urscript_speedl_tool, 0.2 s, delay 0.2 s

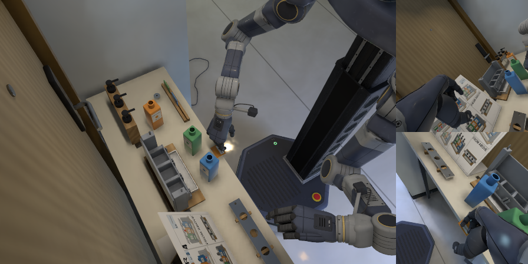R 99 1015 543, 30 94 14, -52 29 -81, 24, tips 15 20 124, 15 75 126, 6 44 74, -10 40 66, -22 39 60. L 195 803 201, -56 82 11, 80 57 -15, 26, tips 15 -19 124, 15 -75 125, 6 -43 74, -10 -41 66, -21 -39 60. Base. Camera 1058, -1 87 50, 100 1 0

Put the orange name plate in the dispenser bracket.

speedl(in_tool([0.003, 0.001, 0.014, 0.60, -0.38, -0.71]), a=5) # right
rq_move(220) # right
set_thumb([0.000, 0.032, 0.000]) # right
set_index([-0.005, -0.041, 0.000]) # right
set_middle([0.000, 0.000, 0.006]) # right
set_ring([0.000, 0.000, 0.004]) # right
set_little([0.004, 0.000, 0.000]) # right
speedl(in_tool([0.000, 0.000, 0.000, 0.00, 0.00, 0.00]), a=5) # left
rq_move(186) # left
set_thumb([0.000, 0.000, 0.000]) # left
set_index([0.000, 0.000, 0.000]) # left
set_middle([0.000, 0.000, 0.000]) # left
set_ring([0.000, 0.000, 0.000]) # left
set_little([0.000, 0.000, 0.000]) # left
set_base([0.000, 0.000, 0.00])
